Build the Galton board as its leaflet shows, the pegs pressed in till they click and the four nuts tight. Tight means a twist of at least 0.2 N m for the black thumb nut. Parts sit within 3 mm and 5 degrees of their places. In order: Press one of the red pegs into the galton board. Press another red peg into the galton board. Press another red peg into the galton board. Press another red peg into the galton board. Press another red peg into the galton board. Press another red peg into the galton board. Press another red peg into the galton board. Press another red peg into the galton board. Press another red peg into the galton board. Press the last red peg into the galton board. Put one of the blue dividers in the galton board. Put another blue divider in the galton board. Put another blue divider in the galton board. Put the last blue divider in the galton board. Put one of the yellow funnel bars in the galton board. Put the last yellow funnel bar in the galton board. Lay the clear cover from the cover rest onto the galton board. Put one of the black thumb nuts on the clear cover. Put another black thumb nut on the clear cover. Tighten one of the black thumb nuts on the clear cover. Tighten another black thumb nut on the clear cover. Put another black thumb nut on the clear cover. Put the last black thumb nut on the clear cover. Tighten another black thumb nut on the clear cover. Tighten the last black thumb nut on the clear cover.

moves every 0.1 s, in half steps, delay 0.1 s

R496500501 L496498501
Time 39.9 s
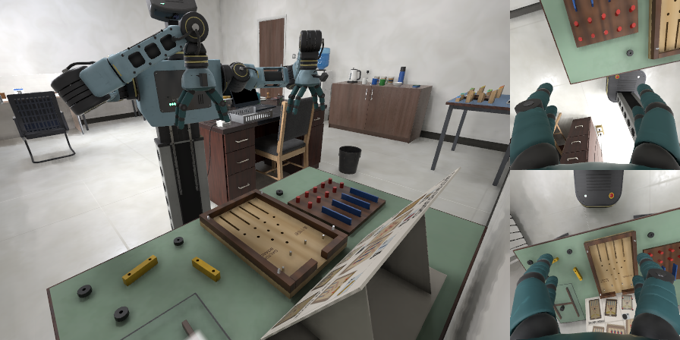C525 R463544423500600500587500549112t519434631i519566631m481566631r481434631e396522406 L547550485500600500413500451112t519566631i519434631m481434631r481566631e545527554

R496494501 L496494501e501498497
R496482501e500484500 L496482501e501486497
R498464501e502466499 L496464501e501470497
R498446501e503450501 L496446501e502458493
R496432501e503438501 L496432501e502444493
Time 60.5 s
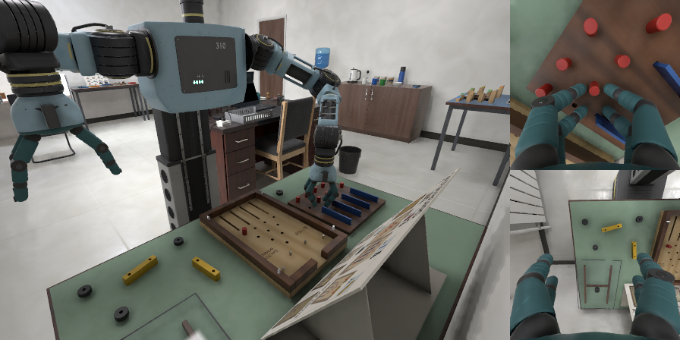C525 R422549344500600500574500568112t519434631i519566631m481566631r481434631e356498383 L552616430500600500599500490020t519518631i519482631m481483631r481517631e566531500

Lt500496500i500504500m500505500r500495500
Lt500496500i500504500m500505500r500495500
Lt500496500i500504500r500496500
L501496502t500498500i500502500
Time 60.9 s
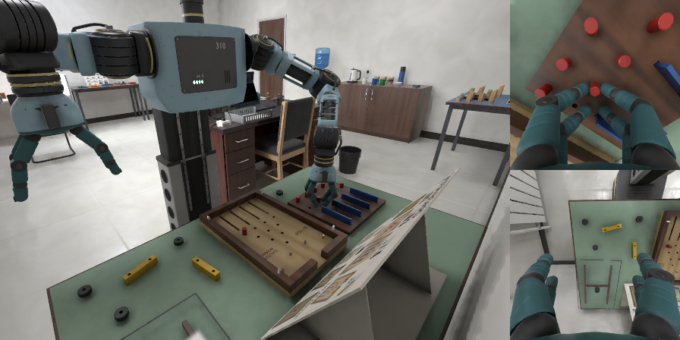C525 R422549344500600500574500568112t519434631i519566631m481566631r481434631e356498383 L552616430500600500599500490012t519514631i519486631m481489631r481512631e566531500

L501480502t500493497i500512495m500512495r500489495
L498460501t500485493i500524488m500522488r500478488
L490436496t500483491i500528485m500525485r500476485
L473422487t500485493i500525487m500520488r500481489
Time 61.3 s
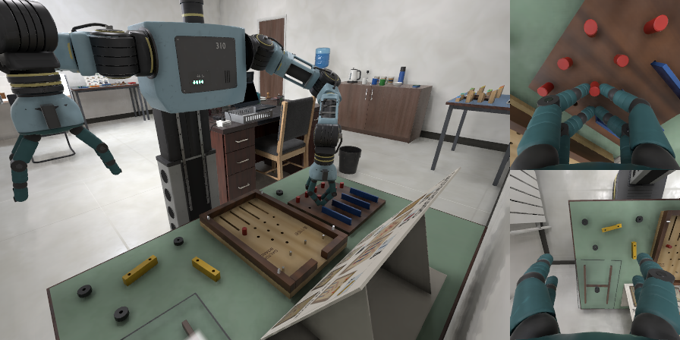C525 R422549344500600500574500568112t519434631i519566631m481566631r481434631e356498383 L552612430500600499599500490008t519512630i519487630m481495629r481506629e566530501

L438434469500502500500t500485493r500481489
L404456448
L376478431m500519489e485530403
L365490425
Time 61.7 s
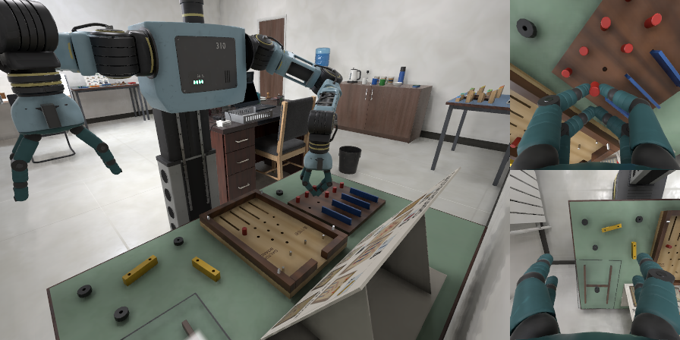C525 R422549345500600500574500568112t519434631i519566631m481566631r481434631e356498383 L543603425500600499599500489008t519511630i519488630m481495629r481505629e566531493

L363496425
L369500431
L389510443
L416524456
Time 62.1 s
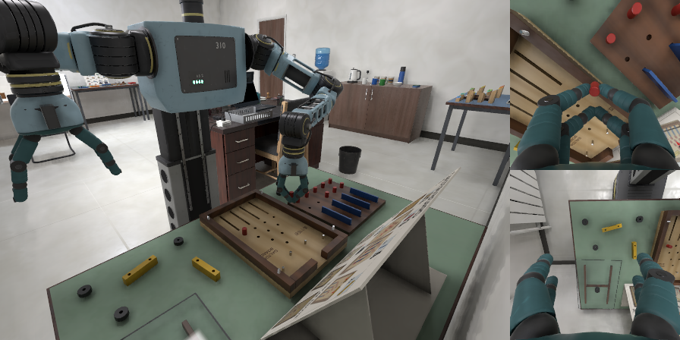C525 R422549344500600500574500568112t519434631i519566631m481566631r481434631e356498383 L522603413500600500599500489008t519511630i519488630m481495629r481505629e560537475

L447534474
L471536488
L490528497
hold
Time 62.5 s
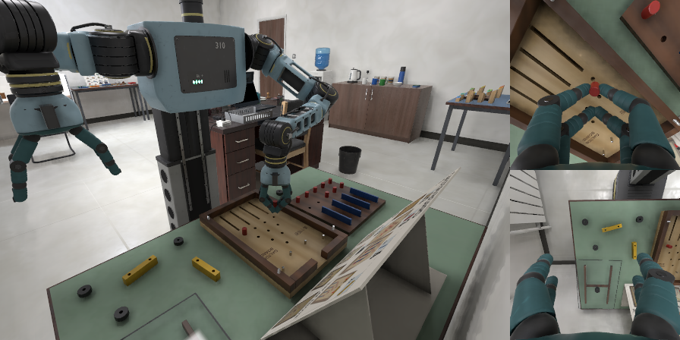C525 R422549344500600500574500568112t519434631i519566631m481566631r481434631e356498383 L513608408500600500599500489008t519511630i519488630m481495629r481505629e555540470

hold
hold
hold
hold
L501504502499500503500
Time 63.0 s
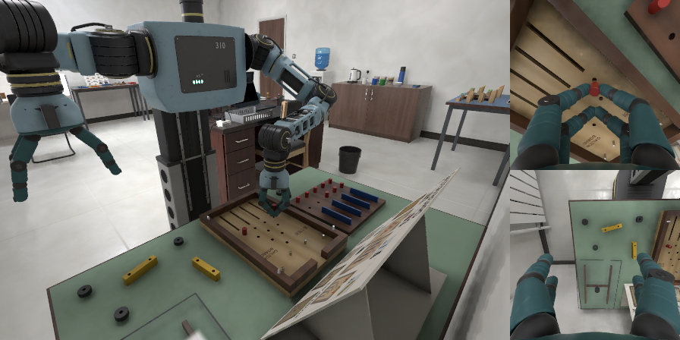C525 R422549344500600500574500568112t519434631i519566631m481566631r481434631e356498383 L513609408500600500599500489008t519511630i519488630m481495629r481505629e555541470

L501508502500500504500
L501512502500500506500
L499514503500500506500
L500514504
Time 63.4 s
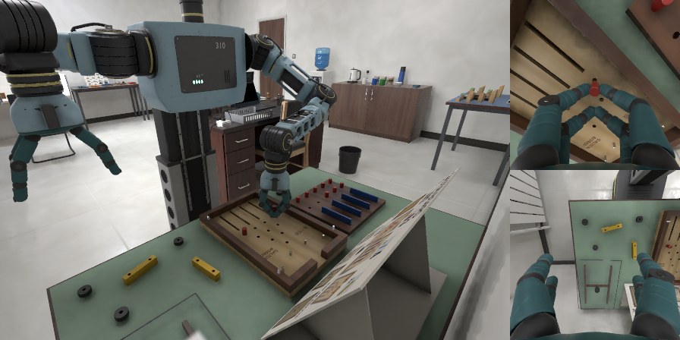C525 R422549344500600500574500568112t519434631i519566631m481566631r481434631e356498383 L513611408497600500599503489008t519511630i519488630m481495629r481505629e555541471

L500514504
L499514503t500486494i500524487m500518489r500482490
L501516502
L501516502
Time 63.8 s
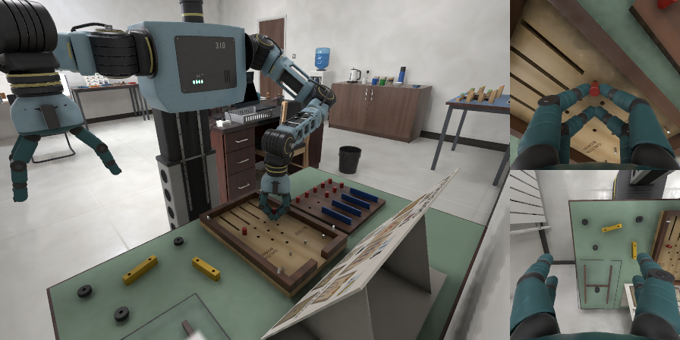C525 R422549344500600500574500568112t519434631i519566631m481566631r481434631e356498383 L513613408496600500599504489008t519511630i519488630m481495629r481505629e554542471

L501516502
L501516502
L501518504
L501518504
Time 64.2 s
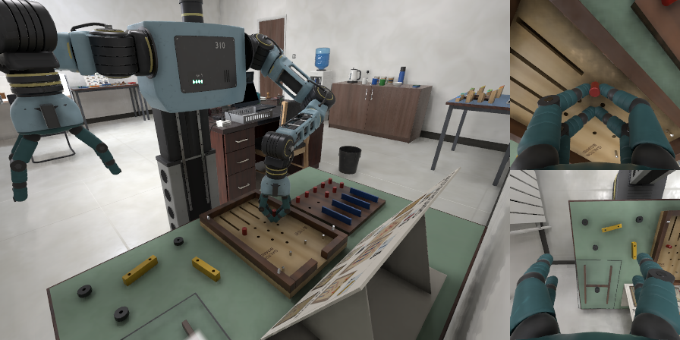C525 R421549345500600500574500568112t519434631i519566631m481566631r481434631e356498383 L513614408496600500599504489008t519511630i519488630m481495629r481505629e554543471

hold
hold
hold
L501506502t500493497i500513495m500510495r500490495
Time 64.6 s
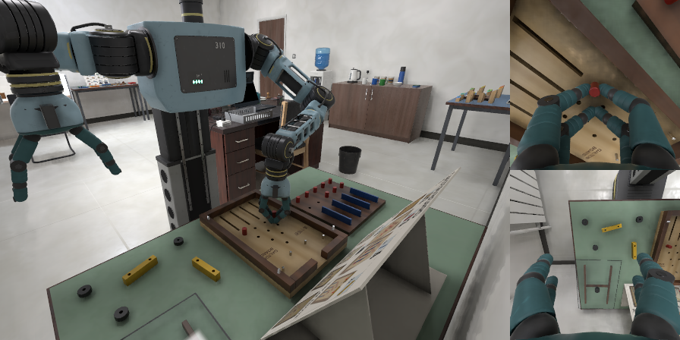C525 R422549345500600500574500568112t519434631i519566631m481566631r481434631e356498383 L513615408496600500599504489008t519512630i519488630m481495629r481506629e554543471

L501504502t500499500i500499500m500501500r500501500
L501502502t500502500i500498500m500498500r500502500
L501500502t500504500i500496500m500496500r500504500
L499496503t500511500i500490500m500486500r500512500
L499488503t500516500i500486500m500483501r500516501
